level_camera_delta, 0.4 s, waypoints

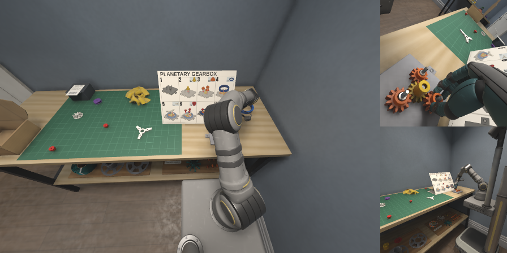R 170 567 436, 1 100 -7, -100 1 -1, 13, tips 12 25 105, 20 50 106, 5 50 105. Base. Camera 616, 0 79 61, 100 0 0

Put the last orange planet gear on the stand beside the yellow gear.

R500510500500500500487t501507498i499496498m500497499 B500500500
